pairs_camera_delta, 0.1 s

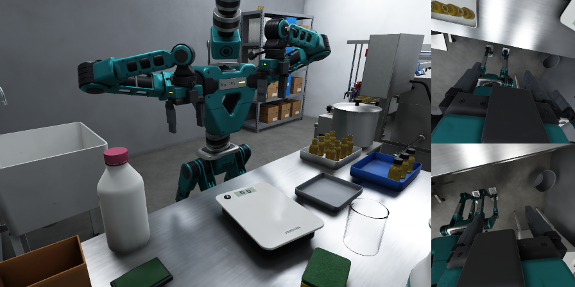R -89 -56 805, 1 94 35, -77 23 -60, 94. L 192 -160 876, 1 94 35, -77 23 -60, 94. Camera 403, -1 -94 -35

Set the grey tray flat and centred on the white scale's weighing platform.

R: position x=+0 y=+18 z=+7 | L: position x=+0 y=+18 z=+7
